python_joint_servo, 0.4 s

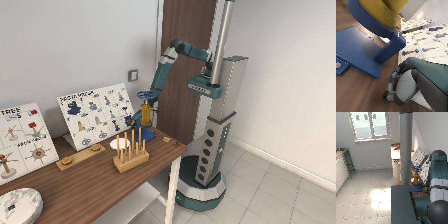R joints -71 64 97 -18 -7, 242 554 856, 7 -2 -100, 24 97 0, 8, tips 17 30 107, 18 63 107, 6 44 70. Torso joints 792. Base. Camera -586 1224 1528, 58 -68 -45, -73 -68 8
arm.servo_j([-1.234, 1.120, 1.697, -0.321, -0.117])
arm.gripper.move(0.008)
arm.move_thumb(0.017, 0.030, 0.107)
arm.move_index(0.018, 0.063, 0.107)
arm.move_middle(0.006, 0.044, 0.070)
torso.move(0.792)
base.move(0.000, 0.000, 0.000)

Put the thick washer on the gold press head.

arm.servo_j([-1.235, 1.114, 1.701, -0.319, -0.116])
arm.gripper.move(0.000)
arm.move_thumb(0.017, 0.033, 0.105)
arm.move_index(0.019, 0.059, 0.106)
arm.move_middle(0.006, 0.044, 0.066)
